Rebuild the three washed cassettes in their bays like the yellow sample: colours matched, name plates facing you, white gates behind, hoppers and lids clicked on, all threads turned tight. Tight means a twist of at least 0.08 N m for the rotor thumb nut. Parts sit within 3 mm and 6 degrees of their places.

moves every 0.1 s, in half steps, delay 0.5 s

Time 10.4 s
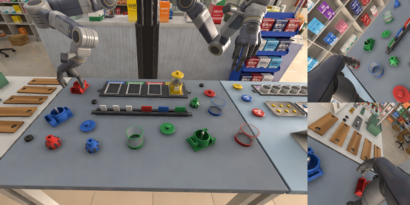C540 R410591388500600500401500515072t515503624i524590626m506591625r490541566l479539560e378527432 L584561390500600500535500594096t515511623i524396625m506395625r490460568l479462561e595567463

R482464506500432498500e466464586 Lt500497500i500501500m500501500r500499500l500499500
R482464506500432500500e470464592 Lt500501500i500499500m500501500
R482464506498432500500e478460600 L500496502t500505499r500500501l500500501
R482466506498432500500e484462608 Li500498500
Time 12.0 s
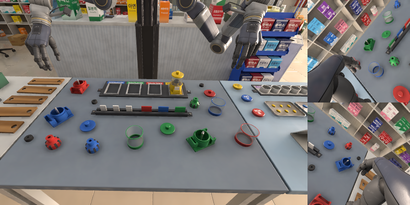C540 R395564391500600500513500401072t515503624i524590626m506591625r490541566l479539560e365501491 L584560390500600500535500594073t515497624i524410626m506409625r490460566l478461560e598565465

L406512512500526500500
L400514514500528500500e482512484
L398514514500528502500e484510482
L398512514500528502500
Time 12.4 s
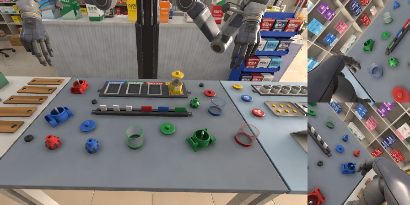C540 R394561391500600500533500406072t515503624i524590626m506591625r490541566l479539560e364506491 L580561390500600500538500592073t515497624i524410626m506409625r490460566l478461560e596566465

L398512514500528500500
L398512514500530500500
L398514514500530502500
L398514514500528502500e480500462
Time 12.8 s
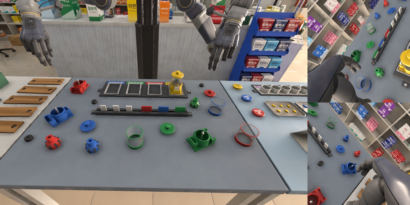C540 R394561392500600500533500406072t515503624i524590626m506591625r490541566l479539560e364506491 L559564392500600500556500583073t515497624i524410626m506409625r490460566l478461560e592569461

L398512514498528502500
L400512514498528502500
L400514514500528500500
L398514512500528500500
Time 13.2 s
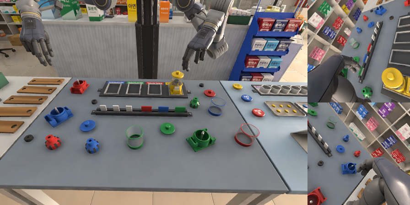C540 R394561392500600500533500406072t515503624i524590626m506591625r490541566l479539560e364506491 L536567395501600500573499568073t515497624i524410626m506409625r490460566l478461560e588571453

L398514512500528502500
L400514514500528502500
L400512514498528502500
L400512514498528502500
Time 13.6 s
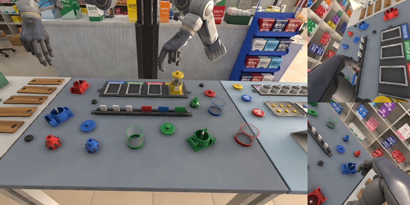C540 R394561392500600500533500406072t515503624i524590626m506591625r490541566l479539560e364506491 L513570398500600500586500551073t515497624i524410626m506409625r490460566l478461560e582569442

L400514514500528502500
L400514514500528502500
L400514512498528502500
L400514512498528502500
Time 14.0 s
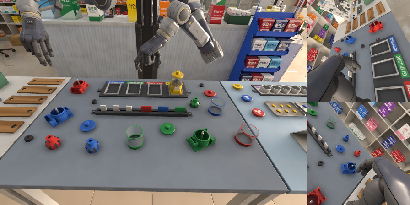C540 R394561392500600500533500406072t515503624i524590626m506591625r490541566l479539560e364506491 L490574400500600501595499530073t515497624i524410626m506409625r490460566l478461560e571567429

L400514512500528502500
L400514512500528502500
L400514512500528502500
L400514512500528502500e412464486
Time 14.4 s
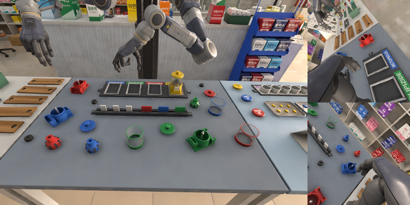C540 R394561392500600500533500406072t515503624i524590626m506591625r490541566l479539560e364506491 L464578403500600500600500506073t515497624i524410626m506409625r490460566l478461560e556562419

L400514510500528502500
L402516510498528502500
L412514510498524502500
L448506506500514502500
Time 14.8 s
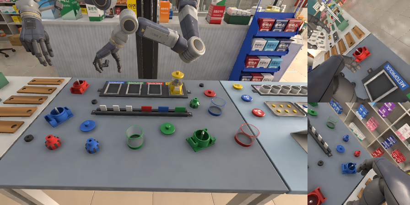C540 R394561392500600500533500406072t515503624i524590626m506591625r490541566l479539560e364506491 L443581406501600500599499487073t515497624i524410626m506409625r490460566l478461560e536556413

L486500502
R504498502
hold
hold
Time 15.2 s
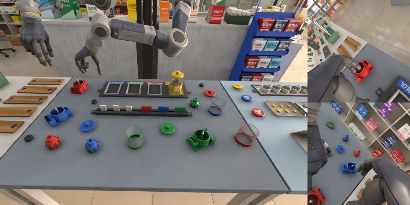C540 R394561392500600500533500406072t515503624i524590626m506591625r490541566l479539560e364506491 L421585408501600500594499466073t515497624i524410626m506409625r490460566l478461560e515548414

hold
L502500500
L504500500
hold
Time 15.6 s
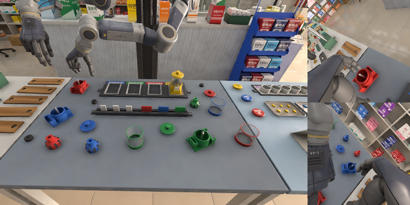C540 R394561392500600500533500406072t515503624i524590626m506591625r490541566l479539560e364506491 L417585409500600500592500462073t515497624i524410626m506409625r490460566l478461560e513547415

hold
hold
L496500502500502500500
L466506506500510500500
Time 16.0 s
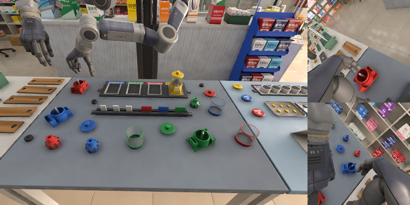C540 R393561392501600500533500406072t515503624i524590626m506591625r490541566l479539560e364506491 L417586408500600500593500462073t515497624i524410626m506409625r490460566l478461560e513547415

L434514510498518500500
L438520510498518500500
L460524508500512502500
L484518504500506502500
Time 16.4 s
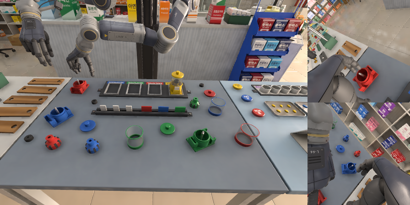C540 R394561392501600500533500406072t515503624i524590626m506591625r490541566l479539560e364506491 L416586408500600501592500462073t515497624i524410626m506409625r490460566l478461560e512547415

hold
hold
L502498502
hold
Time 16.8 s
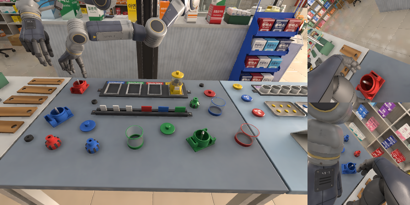C540 R393561392501600500533500406072t515503624i524590626m506591625r490541566l479539560e364506491 L405590410501600500588500452073t515497624i524410626m506409625r490460566l478461560e497541422

hold
L504506504
L504516504498500500500
L504534502
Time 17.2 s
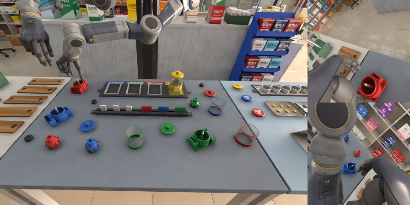C540 R394561392500600500533500406072t515503624i524590626m506591625r490541566l479539560e364506491 L404591410500600501587500450073t515497624i524410626m506409625r490460566l478461560e496540423

L502552504t500496500i500501500m500502500
L502550504t500494500i500504500m500505500
L502532502
L504516502t500498500i500499500m501500500
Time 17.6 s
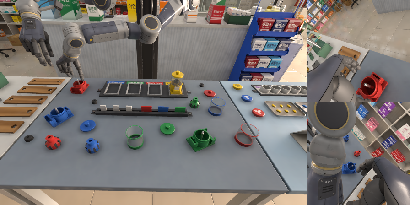C540 R394561392501600500533500406072t515503624i524590626m506591625r490541566l479539560e364506491 L403593410500600500587500450073t515497624i524410626m506409625r490460566l478461560e496541423

Lt500492500i500502500m500503500r500500499l500500499
Lt500498500i500501500m500501500l501500500
Lt500493500i500504500m500504500l501500499
Lt500496500i500504500m500504500l500501500
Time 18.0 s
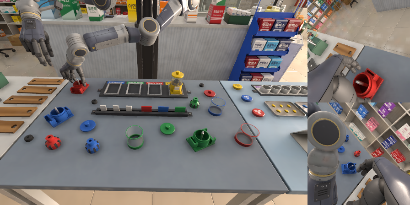C540 R394561392501600500533500406072t515503624i524590626m506591625r490541566l479539560e364506491 L403602410500600500587500450066t515493624i524412626m506413625r490460566l478461560e494543426

Li500510500m500505500
Lt500501500i500504500m501500500r500500501
Lt500497500i500500499m500501500
Lt501487499i500502500m500504499r500500498l501499499
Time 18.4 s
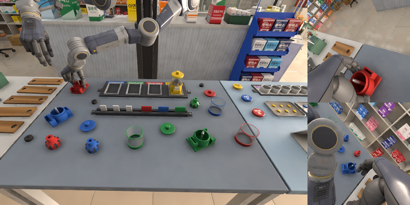C540 R394561392501600500533500406072t515503624i524590626m506591625r490541566l479539560e364506491 L403604410500600500587500450059t515488624i523414626m506415625r490460566l479461559e494544426

Lt501478497i499507499m499509498r500500497l501499497
Lt501478496i499510499m500511497
Lt501479496i499512499m500513498r500500497l501500497
Lt501479496r500500497
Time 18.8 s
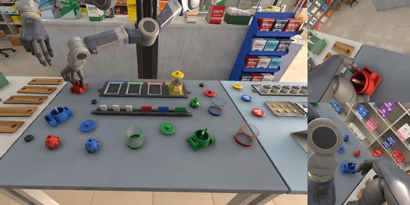C540 R394561392501600500533500406072t515503624i524590626m506591625r490541566l479539560e364506491 L403604410500600500587500450055t515488624i524419626m507417625r490460566l478461559e494544426

Lm500512498l500500498
Lt501478496r500500497l500500498
hold
Lr500499497l500499498
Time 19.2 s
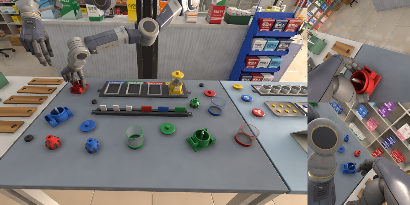C540 R394561392501600500533500406072t515503624i524590626m506591625r490541566l479539560e364506491 L403604410500600500587500450051t515484624i524418625m506418625r490460563l479460557e494544426

hold
hold
L504496504r500499498l500499499
hold
hold
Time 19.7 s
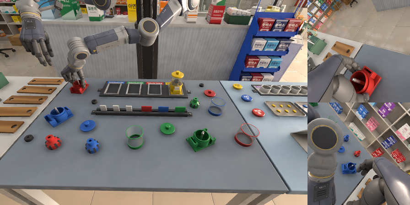C540 R394561392501600500533500406072t515503624i524590626m506591625r490541566l479539560e364506491 L403604410500600500587500450051t515484624i524418625m506418625r490459558l479460553e494544426

Lr499499499l500499499
hold
L506492502500498500500
L514476502500490500500
L524466500500480500500e554518466
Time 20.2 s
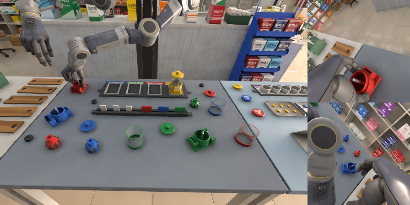C540 R394561392501600500533500406072t515503624i524590626m506591625r490541566l479539560e364506491 L404604410500600500587500450051t515484624i524418625m506418625r490458556l478459551e494544426

L538470500500466500500e574526460
L550478502502458500500
L556480502502450502500
L564482502500442500500
L570484504500436500500
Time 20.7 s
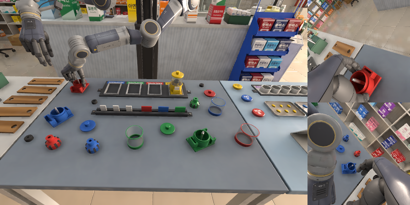C540 R393561392501600500533500406072t515503624i524590626m506591625r490541566l479539560e364506491 L405600410500600500589500455051t515484624i524418625m506418625r490458556l478458551e501547422

L570484504500432500500
L570486502500432500500
L572488500502432500500
L572488500502432500500e532528518
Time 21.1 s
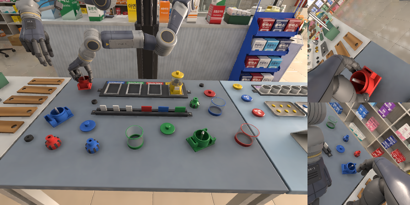C540 R394561392501600500533500406072t515503624i524590626m506591625r490541566l479539560e364506491 L416596409500600500599500488051t515484624i524418625m506418625r490458556l478458551e520555416

L572490500500434498500e522524518
L572492500500434498500e514524520
L572494500500432498500e506522522
L572496500500432498500e500520520
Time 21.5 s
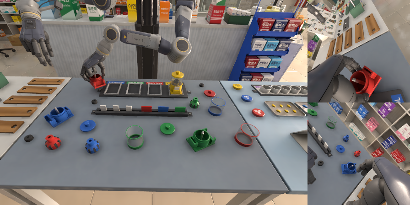C540 R394561392501600500533500406072t515503624i524590626m506591625r490541566l479539560e364506491 L432593409499600500592501539051t515484624i524418625m506418625r490458556l478458551e534563419

L572496500500432498500e498518520
L574498500502432496500e494516518
L574498500502434496500e492514516
L560498502502442498500e498488486
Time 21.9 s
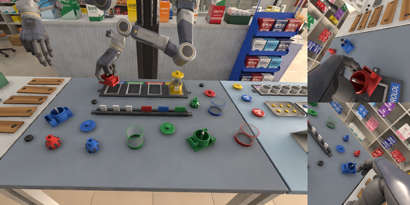C540 R394561392501600500533500406072t515503624i524590626m506591625r490541566l479539560e364506491 L450591409499600500556501583051t515484624i524418625m506418625r490458556l478458551e538569424

L540496504500458500500e510428426
L534500500500468498500e516376390
L538502498502470496500t503478496i498511499r500499500e510382412
L538500498502470496500e500410446
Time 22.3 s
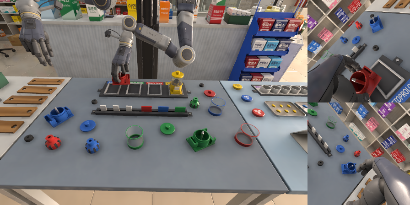C540 R394561392501600500533500406072t515503624i524590626m506591625r490541566l479539560e364506491 L466590408499600500507500600051t515484624i524418625m506418625r490458556l478458551e539574429

L544500500502462496500e498410456
L560500500502446498500e500402460
L572500498502434500500e506414472
L574502498502432500500e512438484
